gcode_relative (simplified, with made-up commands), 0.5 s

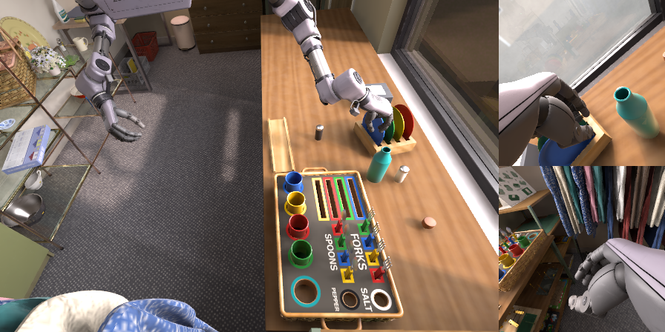R 177 -156 273, 9 72 -69, 96 -25 -14, 26, tips 15 26 125, 22 67 125, 5 67 125, -13 68 122, -33 68 109. L 294 676 190, 0 14 -99, -26 -96 -14, 14, tips 15 -33 125, 22 -61 126, 5 -61 125, -11 -40 66, -27 -38 60. Base. Camera 916 177 851, -64 3 -77, 16 98 -9

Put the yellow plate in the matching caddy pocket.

T1 G91 G1 X0.0 Y0.0 Z0.0 A0.0 B0.0 C0.0 S25.8
T2 G91 G1 X-63.9 Y94.8 Z6.1 A1.5 B-1.1 C10.4 S13.3
